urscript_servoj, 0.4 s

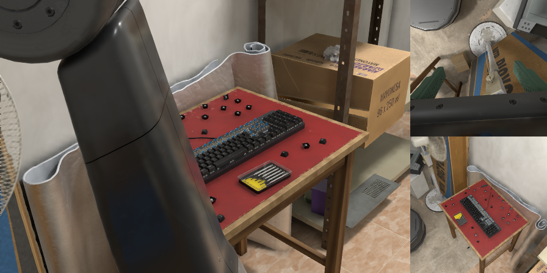R joints -70 23 87 0 70 70, 267 397 274, 0 0 -100, 0 100 0, 110. Torso joints 411. Base. Camera -214 107 710, 84 -22 -49, -28 -96 -5
servoj([-1.2280, 0.4080, 1.5121, 0.0016, 1.2219, 1.2263])
rq_move(0)
set_torso([0.411])
set_base([0.000, 0.000, 0.0000])

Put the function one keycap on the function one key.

servoj([-1.2310, 0.3991, 1.5209, 0.0000, 1.2190, 1.2299])
set_base([0.019, -0.046, 0.0366])
